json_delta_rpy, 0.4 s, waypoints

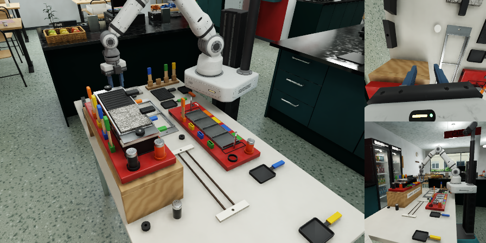R 555 -189 199, 0 1 -100, -100 8 0, 44. Base. Camera 1110 807 719, -59 -58 -56, -70 72 0

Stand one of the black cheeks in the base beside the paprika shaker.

{"arm": {"position": {"x": 62.7, "y": -70.0, "z": -57.3}, "rotation": {"roll": -0.1, "pitch": -0.1, "yaw": -5.6}}}
